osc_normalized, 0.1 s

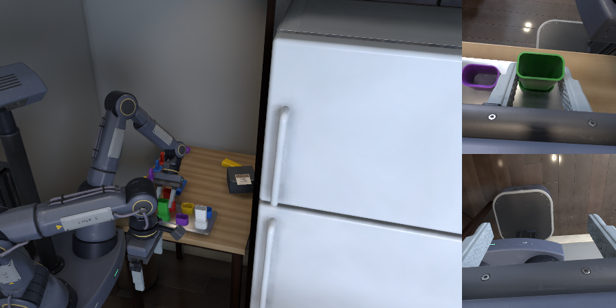R 418 -155 332, 0 0 -100, 0 -100 0, 110. L 248 353 88, -1 -70 -71, -100 1 1, 45. Base. Camera 743 -785 1114, -17 82 -54, 98 22 3

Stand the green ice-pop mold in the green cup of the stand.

[0.000, 0.000, 0.000, 0.000, 0.000, 0.000, -1.00, -0.001, 0.005, -0.003, 0.000, 0.000, 0.000, 0.26, 0.000, 0.000, 0.000]
